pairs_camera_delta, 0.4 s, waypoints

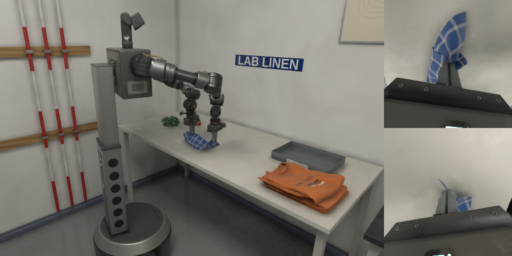R 153 86 1794, -1 95 33, -66 24 -71, 2. L 5 30 1906, 9 91 40, 74 -33 59, 4. Base. Camera 736, 1 -95 -32

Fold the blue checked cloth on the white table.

R: position x=-13 y=+0 z=-14 rotation rx=+0.8 ry=-2.0 rz=-1.8 grip=-2 | L: position x=-29 y=+8 z=-38 rotation rx=-2.9 ry=-4.6 rz=+1.4 grip=+2 | base forward=+0 left=+0 turn_left=+0.0
